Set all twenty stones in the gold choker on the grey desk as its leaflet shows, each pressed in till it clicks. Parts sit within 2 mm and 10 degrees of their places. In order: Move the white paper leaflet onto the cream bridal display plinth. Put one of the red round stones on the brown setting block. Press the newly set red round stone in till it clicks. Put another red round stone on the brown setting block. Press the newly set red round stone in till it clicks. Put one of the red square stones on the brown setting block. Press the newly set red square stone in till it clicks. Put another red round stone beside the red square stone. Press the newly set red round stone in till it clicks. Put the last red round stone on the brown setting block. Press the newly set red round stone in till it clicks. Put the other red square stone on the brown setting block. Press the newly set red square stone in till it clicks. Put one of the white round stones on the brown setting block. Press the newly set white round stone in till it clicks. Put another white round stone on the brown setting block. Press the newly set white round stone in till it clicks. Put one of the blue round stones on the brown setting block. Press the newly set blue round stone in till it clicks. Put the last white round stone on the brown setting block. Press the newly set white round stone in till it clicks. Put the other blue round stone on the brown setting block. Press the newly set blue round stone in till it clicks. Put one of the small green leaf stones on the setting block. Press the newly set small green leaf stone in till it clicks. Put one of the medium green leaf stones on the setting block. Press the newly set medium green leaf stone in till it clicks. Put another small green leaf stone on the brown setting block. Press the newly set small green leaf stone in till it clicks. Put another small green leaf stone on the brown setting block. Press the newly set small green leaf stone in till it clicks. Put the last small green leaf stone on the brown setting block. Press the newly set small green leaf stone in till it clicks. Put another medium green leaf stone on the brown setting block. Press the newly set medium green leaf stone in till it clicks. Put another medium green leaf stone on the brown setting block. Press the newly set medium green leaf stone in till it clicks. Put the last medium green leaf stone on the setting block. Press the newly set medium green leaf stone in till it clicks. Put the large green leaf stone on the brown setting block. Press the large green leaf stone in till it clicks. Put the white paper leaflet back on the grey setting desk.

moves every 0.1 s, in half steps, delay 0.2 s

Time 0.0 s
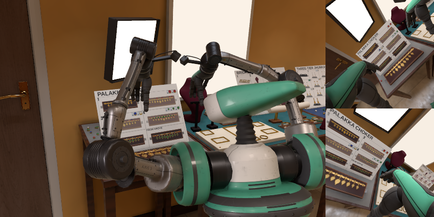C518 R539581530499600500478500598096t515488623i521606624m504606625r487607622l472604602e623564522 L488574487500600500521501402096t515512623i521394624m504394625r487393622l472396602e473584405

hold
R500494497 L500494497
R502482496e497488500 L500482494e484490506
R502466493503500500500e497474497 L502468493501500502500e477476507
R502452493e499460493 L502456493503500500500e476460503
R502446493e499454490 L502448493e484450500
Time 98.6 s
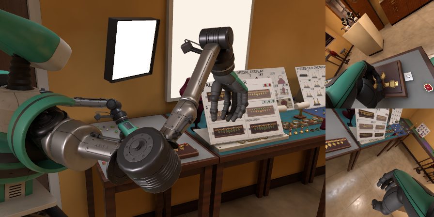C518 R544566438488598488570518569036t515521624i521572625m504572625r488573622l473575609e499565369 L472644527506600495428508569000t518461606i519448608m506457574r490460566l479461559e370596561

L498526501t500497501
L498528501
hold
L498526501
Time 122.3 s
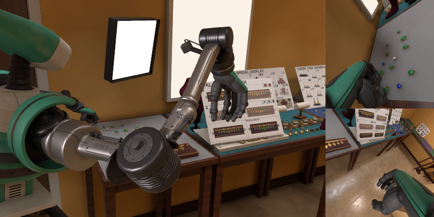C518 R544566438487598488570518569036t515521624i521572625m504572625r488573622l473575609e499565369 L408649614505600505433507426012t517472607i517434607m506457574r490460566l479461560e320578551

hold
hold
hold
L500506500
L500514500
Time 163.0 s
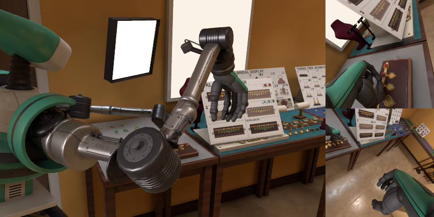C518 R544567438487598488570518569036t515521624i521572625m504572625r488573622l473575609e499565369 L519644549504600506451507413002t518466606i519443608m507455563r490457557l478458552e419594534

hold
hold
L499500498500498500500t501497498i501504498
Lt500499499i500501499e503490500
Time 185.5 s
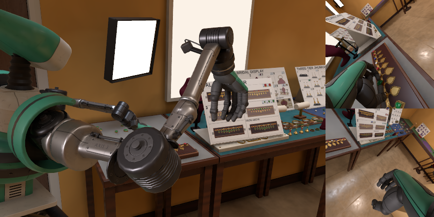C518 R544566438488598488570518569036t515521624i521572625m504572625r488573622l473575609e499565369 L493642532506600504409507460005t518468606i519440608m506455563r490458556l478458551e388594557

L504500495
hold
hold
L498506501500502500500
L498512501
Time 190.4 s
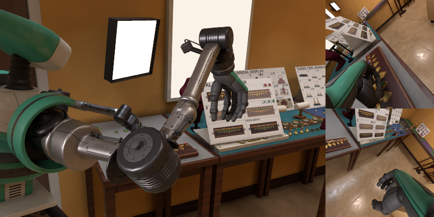C518 R544566438488598488570518569036t515521624i521572625m504572625r488573622l473575609e499565369 L494644530507600503408508462000t517459606i520450607m506456572r490460563l479461557e390595556

L474484522500488500500i498484502r500500502
L450490547500476500500t500511503
L429498568500466500500t500505500m500500501
L412502586500458500500t500502500e423492525
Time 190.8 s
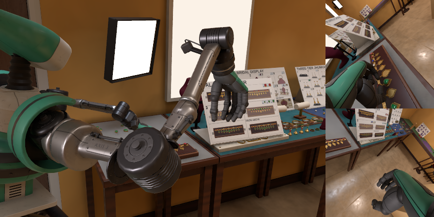C518 R544567438487598488570518569036t515521624i521572625m504572625r488573622l473575609e499565369 L489641535507600504411508454011t517471607i518434608m506456574r490460566l479461559e385594558

L405502592501454502500e417488524
L400508596501452502500e415490518
L400518596500450503500e415498511
L400524596500450500500e420494504
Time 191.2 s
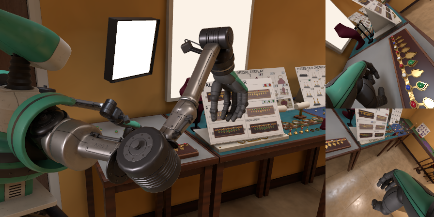C518 R544567438487598488570518569036t515521624i521572625m504572625r488573622l473575609e499565369 L469642553506600506430508429013t517473607i517433608m506457574r490460566l479461559e368592562

L400526596500452500500
L400520596501452502500
L401512595501452502500
L401504595501452502500
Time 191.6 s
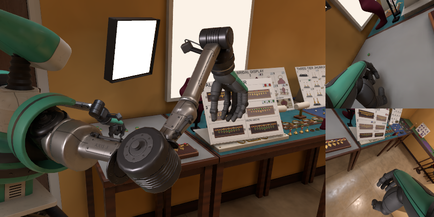C518 R544566438487598488570518569036t515521624i521572625m504572625r488573622l473575609e499565369 L448647572504600507458508410013t517473607i517433608m506457574r490460566l479461559e351591562

L401502595498452501500e444476493
L403500596500452500500e451474493
L403502593500452500500
L408506587501456502500
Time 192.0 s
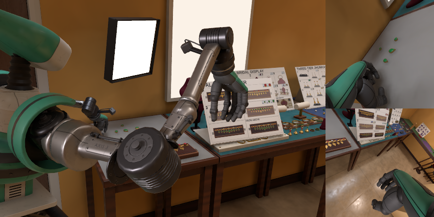C518 R544567438487598488570518569036t515521624i521572625m504572625r488573622l473575609e499565369 L427647591501600507491507401013t517473607i517433608m506457574r490460566l479461559e339587560

L417508580501460502500
L440508560501470502500
L463504537500480500500
L482502516
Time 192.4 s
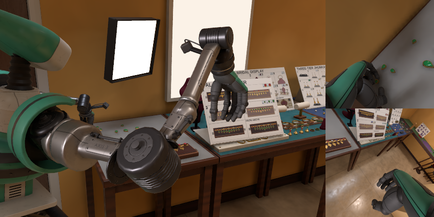C518 R544566438487598488570518569036t515521624i521572625m504572625r488573622l473575609e499565369 L411649605499600507517507402013t517473607i517433608m506456574r490460566l479461559e334585558

hold
hold
hold
hold
hold
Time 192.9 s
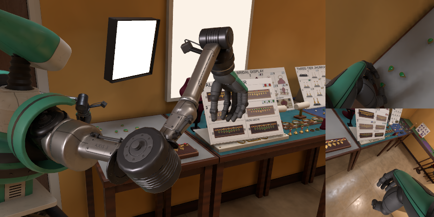C518 R544566438487598488570518569036t515521624i521572625m504572625r488573622l473575609e499565369 L408650609499600507523507403013t517473607i517433608m506456574r490460566l479461559e332584557

L502498499
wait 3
L498508501
L498516501
L500518500
L500514500
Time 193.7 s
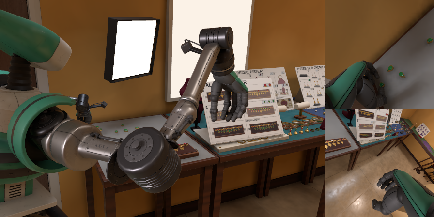C518 R544567438487598488570518569036t515521624i521572625m504572625r488573622l473575609e499565369 L408650609499600507523507403013t517473607i517433608m506456574r490460566l479461559e333585558

hold
hold
L500500500
hold
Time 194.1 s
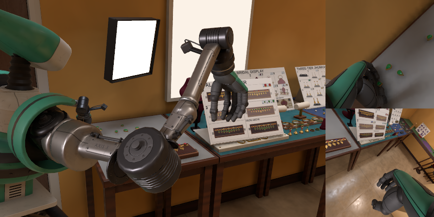C518 R544566438487598488570518569036t515521624i521572625m504572625r488573622l473575609e499565369 L408653609499600507523507403013t517473607i517433608m506456574r490460566l479461559e333586558

Lt500497500i500503500
Lt500495500i500505500
Li500505500
Li501505500
Li501506500
Lt501499500i501506500
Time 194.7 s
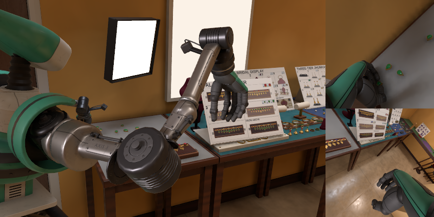C518 R544567438487598488570518569036t515521624i521572625m504572625r488573622l473575609e499565369 L408653609499600507523507403006t517468607i518438608m506457574r490460566l479461559e333586558

Lt500498500i500506500
Lt500500499i500501499
Lt500499499i500502498m500500499r500500499
Lt501497498i501503497m500500497r500500497l500500497
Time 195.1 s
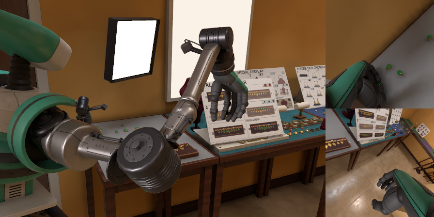C518 R544567438487598488570518569036t515521624i521572625m504572625r488573622l473575609e499565369 L408653609499600507523507403003t517467607i518443609m506457574r490460566l479461559e333586558

L500496500l501500497
L500486500t500496498i501505498m500500497r500500497
L500474497m500500497r500500497l501499498
L507472487500502500500m500500497l500500498
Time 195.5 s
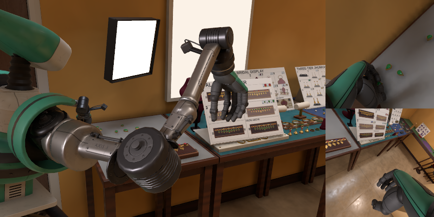C518 R544567438487598488570518569036t515521624i521572625m504572625r488573622l473575609e499565369 L408652609499600507523507403002t518467606i519443608m506456571r490460563l479461557e333585558

L519476472500508500500t499498499i500504498m500500497r500500497l500500498
L538488448500516500500t499499499m500500497r500499498l500499498
L553496425500524500500l500499499e518502506
L564500407498530501500t500499499m500500499r499498500l500499500
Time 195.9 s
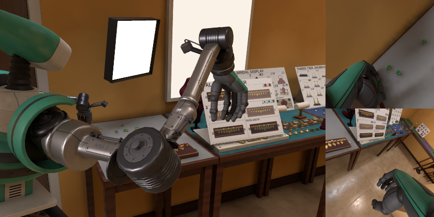C518 R544566438488598488570518569036t515521624i521572625m504572625r488573622l473575609e499565369 L412647603499600507517507402002t518467606i518443608m507456568r490460560l479460554e333585558

L572498401500532500500m500500501l500500501
L574500397500534500500
L573502395500534500500
L573498395498534501500e557520509
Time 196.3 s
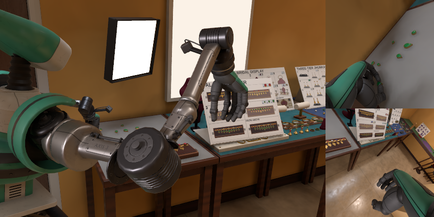C518 R544567438487598488570518569036t515521624i521572625m504572625r488573622l473575609e499565370 L427647584501600508495508400002t518467606i518443608m507456567r490458560l478460554e340588560

L573494395498532501500e565518508
L574484397500532500500e569518504
L573478395500534500500e572518502
L573474395500534500500e578514500
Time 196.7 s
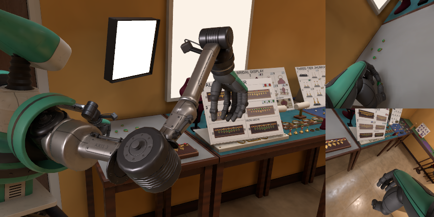C518 R544567438487598488570518569036t515521624i521572625m504572625r488573622l473575609e499565369 L443646562502600507472507404002t518467606i518443608m507456568r490458560l478460554e353592562

L573478395499534498500e583514493
L574486397499534498500e586514486
L572496398500532500500e586516481
L567504404500530500500e583516476
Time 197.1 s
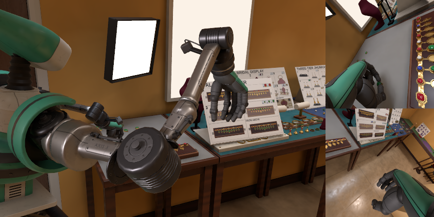C518 R544566438488598488570518569036t515521624i521572625m504572625r488573622l473575609e499565369 L457641544504600507452508413002t518467606i518443608m507456568r490458560l478460554e365594562

L562504414499528498500e572512475
L546504436497522500500
L529502459499514498500i501504498
L511502481t499498499
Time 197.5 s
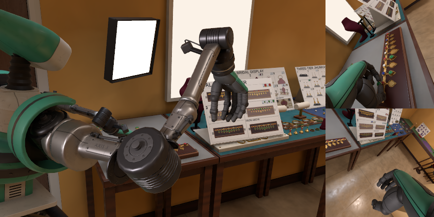C518 R544567438487598488570518569036t515521624i521572625m504572625r488573622l473575609e499565369 L472642524505600506434507425002t518467606i518443608m507456568r490458560l478460554e385598557

Lm500500499l500500499
Lr500500499
L500500500
hold
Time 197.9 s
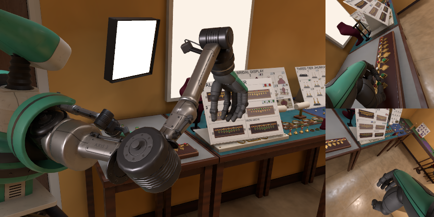C518 R544567438488598488570518569036t515521624i521572625m504572625r488573622l473575609e499565369 L473642522506600506432508427002t517467606i519443608m507456567r490458560l478460554e387598556

L502506499
L500512500498498501500
L500514500
L500512500
hold
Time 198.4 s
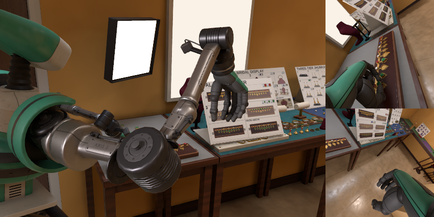C518 R544567438487598488570518569036t515521624i521572625m504572625r488573622l473575609e499565369 L474644522505600505432507427002t517467606i519443608m507456567r490458559l478460553e387599556

hold
hold
L500500500500498500500t500499499i500502499
Lt501500500i500501500
L500498500500498500500t500501500i500499500
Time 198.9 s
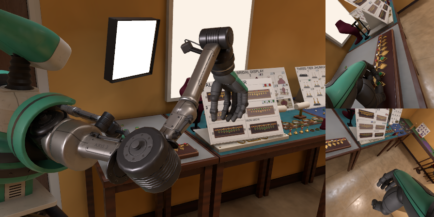C518 R544567438487598488570518569036t515521624i521572625m504572625r488573622l473575609e499565369 L474645522505600505433507426002t517467607i519443608m507456567r490458559l478460553e387600555

L500496500t500502500i500498500
L500492500t500503501i500497500
L500488500t500503500i500497500
L498486501i500495500m500500502r500500502l500500502
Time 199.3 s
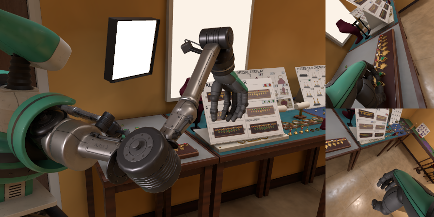C518 R544567438487598488570518569036t515521624i521572625m504572625r488573622l473575609e499565369 L474645521505600505434507425004t517468607i518441608m507456567r490458559l478460553e387600555

L500488500t500500499i499497499m500500505r500501504l501501504
L500492500m500500506r500501505
Lr500501504l501501503
Lm500500503r500500502
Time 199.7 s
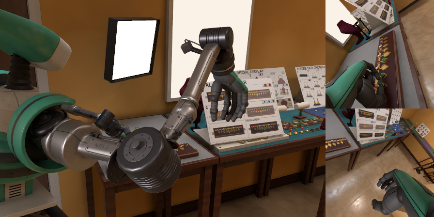C518 R544567438487598488570518569036t515521624i521572625m504572625r488573622l473575609e499565369 L474642522505600505434507425009t517470606i518437608m507457570r490459562l478460556e388599555

Lr500500502l500500502
Lt500497500i500503500
L498500501502502499500t500495500i501505500
hold
L497502500500502500500i501505500
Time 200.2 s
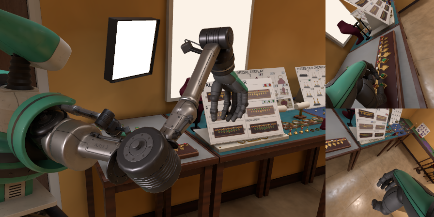C518 R544567438487598488570518569036t515521624i521572625m504572625r488573622l473575609e499565369 L474642522505600505434507425006t517469606i518438608m507457574r490460566l478461559e387599555

L497502500i500505500
Lt500499500i500505500
L498502501t500498500i500505500
L498508501t500497500i501504500
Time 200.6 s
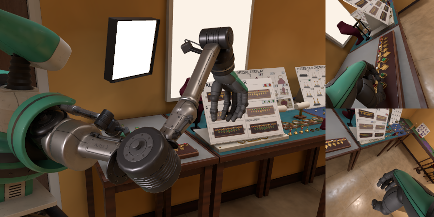C518 R544567438487598488570518569036t515521624i521572625m504572625r488573622l473575609e499565369 L473643522505600505433507426000t517465606i519443608m507457574r490460566l478461559e387599556

L498514501t500497500
L498518501t500497500
L497522500t500497501
L497526500e500504500
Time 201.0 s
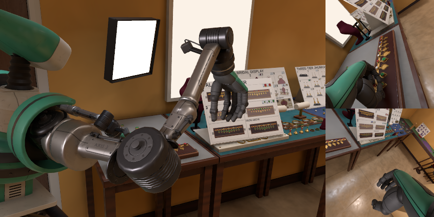C518 R544566438488598488570518569036t515521624i521572625m504572625r488573622l473575609e499565369 L473644522506600505433508426000t517462606i520448607m507457574r490460566l478461559e386599556

L498528501t500498502
hold
hold
L498514501
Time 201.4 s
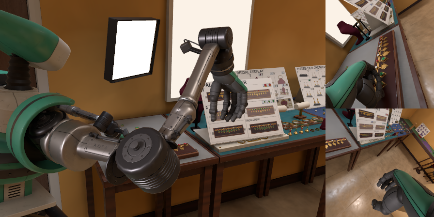C518 R544566437488598488570517569036t515521624i521572625m504572625r488573622l473575609e499565369 L473644522507600505433509426000t517459604i520448606m507457574r490460566l478461559e386599556

L498502501
L500500503t500498502
Lt501498499i500503499
Lt502490494i502510494m500500497r500500498l501500498
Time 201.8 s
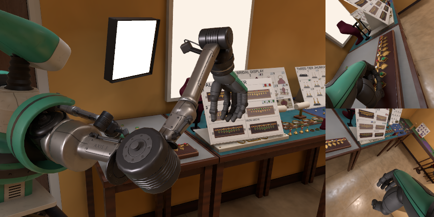C518 R544567438487598488570518569036t515521624i521572625m504572625r488573622l473575609e499565369 L473644522506600505433508426000t517459606i520448607m507457574r490460566l478461559e387599556

Lt503484489i503516489r500500497
Lt503483488i504516488r500500498
L500496500t502490493i502509493
L497488502t501502499i500495499m499500502r500500502l500500501
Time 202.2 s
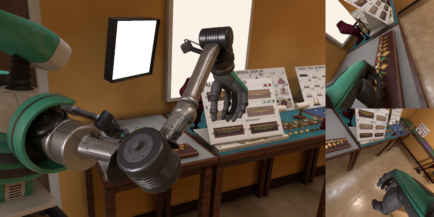C518 R544566438488598488570518569036t515521624i521572625m504572625r488573622l473575609e499565370 L473644522506600505433508426000t517459606i519449607m507457571r490460564l479461558e387599556

L493484513t500511501i498485501l500500502
L483486531502502499500t500514502i498485501m500500502r500500502
L470492562500504500500m500500502e437478529
L455496588500508500500i499496500e406472535
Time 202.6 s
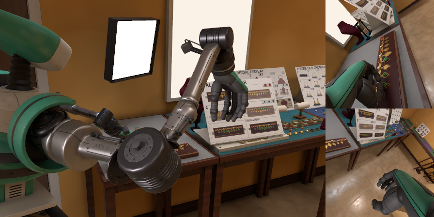C518 R544567438487598488570518569036t515521624i521572625m504572625r488573622l473575609e499565370 L472642524505600505433508426001t518464606i519440607m506457573r490460565l479461559e386598557

L445500609500508500500t500502499e383468533
L439504616500508500500e375468522
L437512620500508500500e378468509
L437522620500510500500e385470499
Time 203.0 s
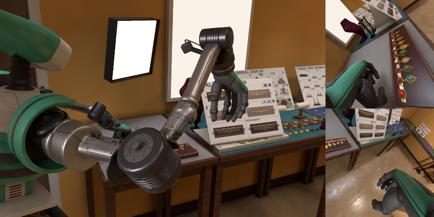C518 R544566438487598488570518569036t515521624i521572625m504572625r488573622l473575609e499565369 L461641545506600505429508430013t518473606i517433607m506457575r490460566l479461559e362591563

L438526622500510500500
L439524621500510500500
L438516622500508500500
L438506622500508500500
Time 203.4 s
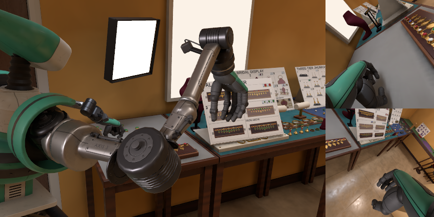C518 R544566438487598488570518569036t515521624i521572625m504572625r488573622l473575609e499565369 L447646570505600505424508436013t518473606i517433607m506457575r490460566l479461559e340586560

L439502621500508500500
L440502618499508498500
L443504613499508498500
L448508602502508499500
